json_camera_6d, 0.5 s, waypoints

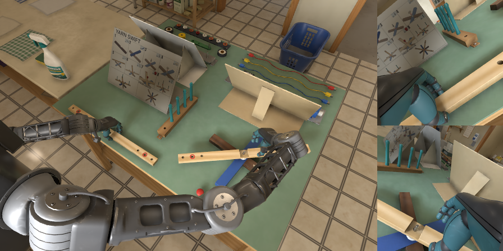R 281 87 958, -13 57 81, -7 -82 57, 50, tips 15 14 124, 24 79 126, 6 79 125, -10 40 66. L -349 45 1109, 0 57 82, -57 68 -46, 30, tips 15 -24 124, 23 -69 125, 6 -69 125, -10 -41 62. Base. Camera 1751, 0 -57 -82
{"right": {"position": [0.281, 0.087, 0.958], "rotation": [-0.988, -0.018, -0.152, -0.072, -0.820, 0.568], "gripper": 0.050, "thumb": [0.015, 0.014, 0.124], "index": [0.024, 0.079, 0.126], "middle": [0.006, 0.079, 0.125], "ring": [-0.010, 0.040, 0.066]}, "left": {"position": [-0.349, 0.045, 1.109], "rotation": [0.821, 0.469, -0.325, -0.571, 0.677, -0.464], "gripper": 0.030, "thumb": [0.015, -0.024, 0.124], "index": [0.023, -0.069, 0.125], "middle": [0.006, -0.069, 0.125], "ring": [-0.010, -0.041, 0.062]}, "base": [0.000, 0.000, 0.000]}

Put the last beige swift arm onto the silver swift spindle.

{"right": {"position": [0.281, 0.087, 0.958], "rotation": [-0.988, -0.018, -0.152, -0.072, -0.820, 0.568], "gripper": 0.050, "thumb": [0.015, 0.015, 0.124], "index": [0.024, 0.079, 0.126], "middle": [0.006, 0.079, 0.125], "ring": [-0.010, 0.040, 0.066]}, "left": {"position": [-0.349, 0.004, 1.054], "rotation": [0.821, 0.469, -0.325, -0.570, 0.678, -0.463], "gripper": 0.015, "thumb": [0.018, -0.058, 0.112], "index": [0.021, -0.050, 0.119], "middle": [0.005, -0.052, 0.118], "ring": [-0.010, -0.042, 0.057]}, "base": [0.000, -0.001, 0.000]}
